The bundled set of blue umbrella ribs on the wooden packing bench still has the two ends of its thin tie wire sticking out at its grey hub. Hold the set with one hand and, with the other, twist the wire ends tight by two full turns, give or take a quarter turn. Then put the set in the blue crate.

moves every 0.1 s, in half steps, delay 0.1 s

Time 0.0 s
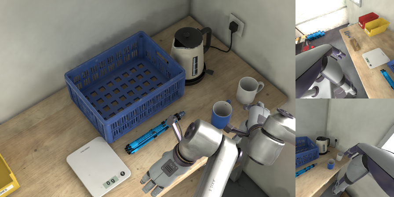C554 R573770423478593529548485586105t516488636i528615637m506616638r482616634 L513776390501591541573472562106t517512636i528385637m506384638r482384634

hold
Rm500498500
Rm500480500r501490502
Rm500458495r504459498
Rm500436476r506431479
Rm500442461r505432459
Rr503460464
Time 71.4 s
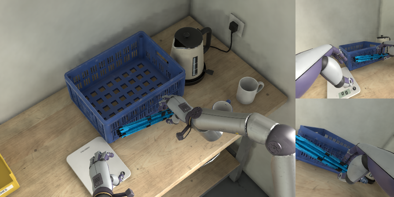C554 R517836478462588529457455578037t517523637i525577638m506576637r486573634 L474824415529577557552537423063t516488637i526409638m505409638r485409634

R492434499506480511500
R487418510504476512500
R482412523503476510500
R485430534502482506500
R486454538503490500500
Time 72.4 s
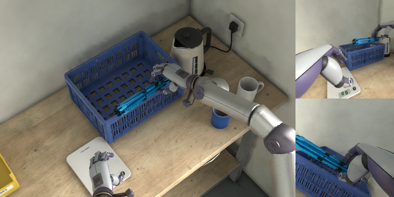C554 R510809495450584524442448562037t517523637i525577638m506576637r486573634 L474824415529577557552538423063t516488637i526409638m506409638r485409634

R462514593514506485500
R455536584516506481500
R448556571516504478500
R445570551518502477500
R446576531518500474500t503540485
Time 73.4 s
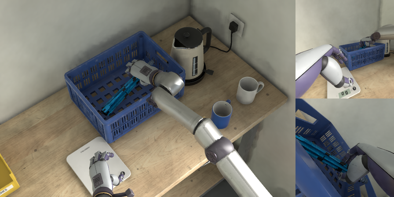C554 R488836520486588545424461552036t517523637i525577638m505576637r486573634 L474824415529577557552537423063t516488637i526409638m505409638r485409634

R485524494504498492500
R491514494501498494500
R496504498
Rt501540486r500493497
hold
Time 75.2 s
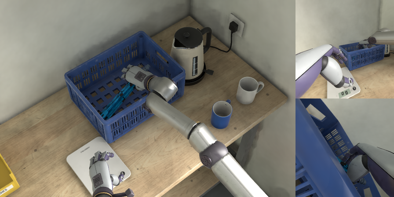C554 R485840518490587547421464549041t518521637i525579638m506578638r486575634 L474824415529577557552537423063t516488637i526409638m506409638r485409634

Rt499494499i501507500m500507500r499509500
Rt499495499m500507500r499509500
Rt499497500i500504500m500504500
Rt499500500
R504496502498500501500t500497500i500504500m500504500r500505500
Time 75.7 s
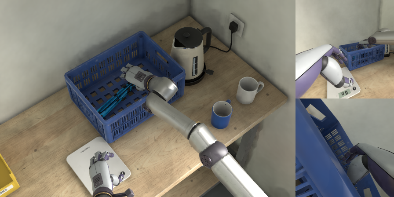C554 R485840518490587547421464549053t517516637i526586638m505585638r485585634 L474824415529577557552537423063t516488637i526409638m506409638r485409634

R509484506498502507500t500497500
R519468508496504511500
R530452510493504518500
R539440508490504523500
R548426501488504527500
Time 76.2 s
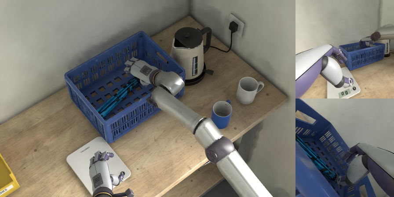C554 R490832520482588544426458553060t517513637i526589638m506589638r485590634 L474823415529577557552537423063t516488637i526409638m505409638r485409634

R552418489486502528500
R554420472485500526500
R549434456485498524500
R545448446487498520500
R534466445488498517500
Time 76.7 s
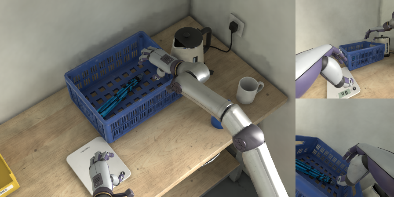C554 R503812513461586533438449559060t517513637i526590638m505589638r485590634 L474823415529577557552537423063t516488637i526409638m506409638r485409634

R527478445490496513500
R519488451493496508500
R513494460495498506500
R508498471495498504500
R505500486
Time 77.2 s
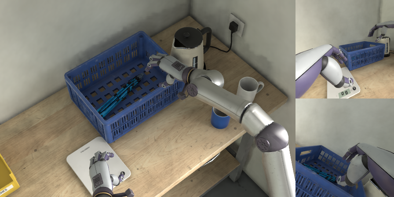C554 R508807500452583527442447562060t517513637i526590638m505589638r485590634 L474824415529577557552537423063t516488637i526409638m505409638r485409634

hold
hold
hold
hold
hold
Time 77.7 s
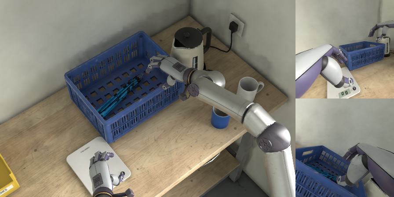C554 R509807499452584526442447562060t517513637i526590638m505589638r485590634 L474824415529577557552537423063t516488637i526409638m506409638r485409634

hold
hold
hold
hold
hold
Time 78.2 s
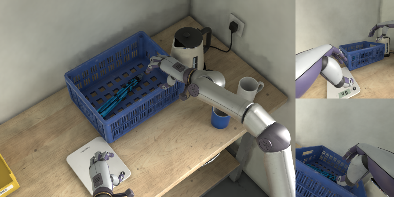C554 R509808499452584526442447562060t517513637i526590638m505589638r485590634 L474824415529577557552538423063t516488637i526409638m505409638r485409634

done
